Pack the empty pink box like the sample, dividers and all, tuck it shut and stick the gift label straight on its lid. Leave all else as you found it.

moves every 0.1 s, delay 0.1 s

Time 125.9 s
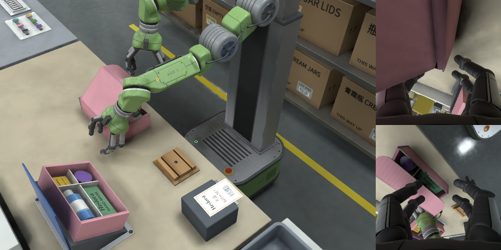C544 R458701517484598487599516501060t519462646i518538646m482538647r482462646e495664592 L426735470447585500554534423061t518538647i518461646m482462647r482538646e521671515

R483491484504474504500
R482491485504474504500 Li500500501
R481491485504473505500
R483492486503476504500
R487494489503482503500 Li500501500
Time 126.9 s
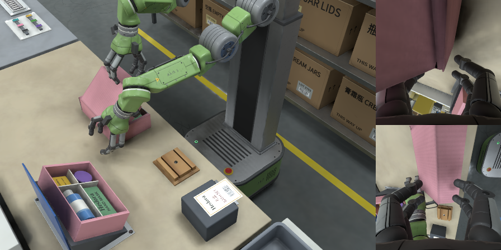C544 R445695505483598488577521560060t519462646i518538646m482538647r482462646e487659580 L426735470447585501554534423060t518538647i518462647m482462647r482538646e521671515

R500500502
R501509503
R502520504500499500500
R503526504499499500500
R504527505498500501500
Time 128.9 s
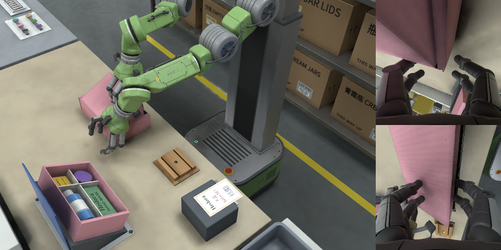C544 R444721505480597484576525560061t519462646i518539646m482539647r482461646e489672584 L426735470447585500554534424060t518538647i518462647m482462647r482538646e521671515

R504506504502500498500i500496501m500495500
R503504503504500495500t500503500i500495500r500505500
R502503503505500493500t500507500i500491499m500491499r500511500
R502504502506500493500t500508499i500491498m500491498r500511499
R502505502507500492500t500509499i500490498m500490498r500514499
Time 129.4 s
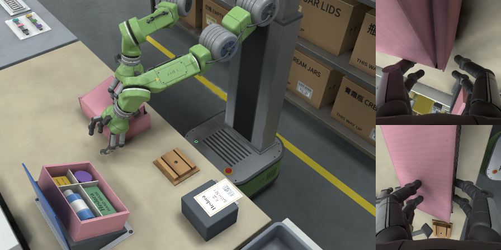C544 R445723505485598487577519561060t519461646i518537647m482537647r482459646e487670583 L426735470447585500554534424060t518538647i518462647m482462647r482538646e521671515

R502505502507500491500t500506499i500492498m500492498r500511499
R501506502508500490500t500503500i500495499m500495499r500509500
R501507502508500490500t500501500i500497499m500497499r500507500
R501508502508499491500i500497500m500497500r500506500
R501507502507499492500t500499500i500498500m500498500r500505500
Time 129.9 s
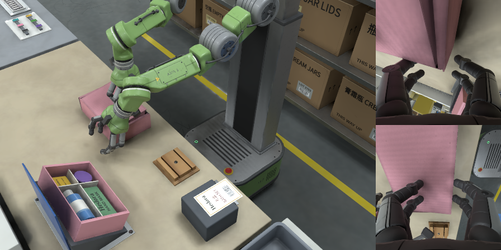C544 R445725506500600499578500562054t519465646i518535646m482535646r482460646e480661574 L426735470447585500554534424060t518538647i518462647m482462647r482538646e521671515

R501502502504500495500t500497501i500504501m500504501r500501501
hold
hold
Rt500498500r500501501
hold
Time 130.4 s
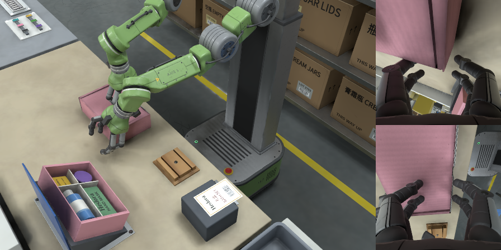C544 R445725506505600503578494562058t519463647i518537647m482537647r482461647e478659572 L426735470447585500554534423060t518538647i518462647m482462647r482538646e521671515

R502501503t499498500 L500498501
R502492503t499500500 L497491498
R501481503r500502500 L493482495
R496477508500505500500t500501500r500501500 L493473495
R491483517498510501500 L497469498t500498500i500502500m500502500r500498500
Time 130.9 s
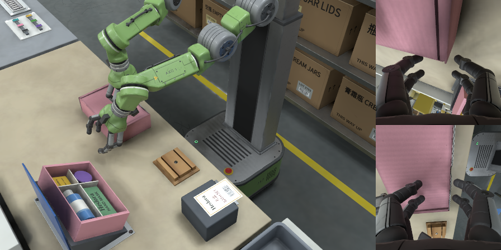C544 R445722506506600504578493562060t518461647i518537647m482538647r482462647e479657572 L424731469447585500554534423060t518538647i518462647m482462647r482538646e520669514

R483489528497517502500r500499500e499513524 L503473499500499501500t500492500i500508500m500508500r500492500
R477490535495523503500 L510480498501497501500t500488500i500512500m500512500r500488500
R474491539494526503500 L523488495503493503500t500488500i500512500m500512500r500488500
R474491540494527503500 L537495492504489506500t500495500i500504500m500504500r500496500
R474491540495527503500 L548500490505486508500t500492498i500511498m500511497r500490498
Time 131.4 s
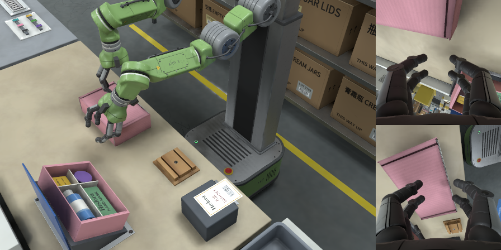C544 R435715520502600495594500533060t518462647i518537647m482538647r482462647e479663586 L428719466445583499557537427039t518527647i518472647m482472647r482528646e524669515

R475490540495526503500 L553500488506485509500t500498500i500502500m500503500r500499500
R476490540494526503500 L555500488507484509500t500497500i500504500m500504500r500496500
R477491539494527504500 L554500489508484510500t500493498i500510497m500510497r500491497
R477491539494527505500 L553501489508484510500t500499500i500501500m500501500r500500501
R476491539495526506500 L553502489508484511500t500497499i500504499m500505499r500496499
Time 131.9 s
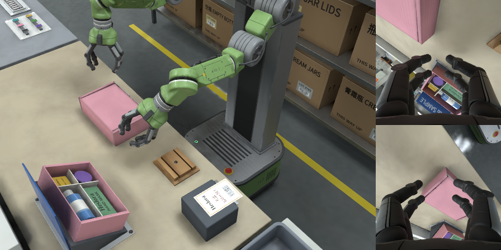C544 R419709543489598484597507477060t518462647i518537647m482538647r482462647e482668605 L458719459432573490568557453019t518518645i518483645m482483645r482518645e551684526

R477491538494525506500 L553502489508484512500t500503501i500496502m500495502r500503502
R478490537493525507500 L553503489508483512500
R479491536492525507500 L553504488508483512500i500497501
R481492533491524506500 L552505487508483513500
R485494525492520504500 L550506483506483513500
